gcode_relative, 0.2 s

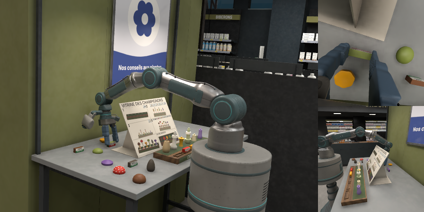R 714 -85 24, -22 8 -97, 14 99 5, 55. Base. Camera -337 1403 569, 44 -88 -17, -89 -46 7

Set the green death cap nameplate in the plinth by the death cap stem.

G91 G1 X0.0 Y0.0 Z0.0 A0.0 B0.0 C0.0 S44.8
